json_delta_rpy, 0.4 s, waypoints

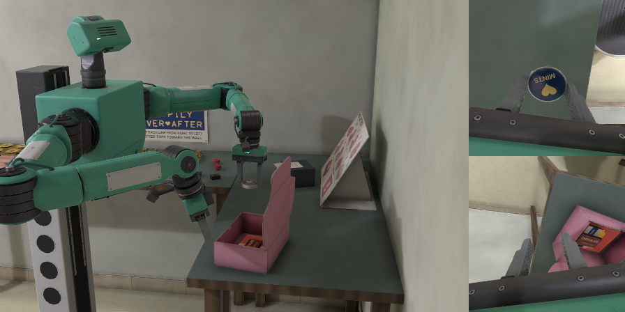R 492 -314 147, 23 21 -95, -44 89 9, 44. L 499 199 109, 0 -2 -100, -99 12 0, 56. Base. Camera 843 -1488 714, -22 93 -29, 97 23 -1

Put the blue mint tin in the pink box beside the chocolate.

{"right": {"position": {"x": 0.0, "y": -0.4, "z": -0.2}}, "left": {"position": {"x": 48.4, "y": -149.8, "z": -6.1}, "rotation": {"roll": 0.0, "pitch": 0.1, "yaw": -0.5}, "grip": 0.47}, "base": {"forward": -0.2, "left": -0.2, "turn_left": 0.0}}
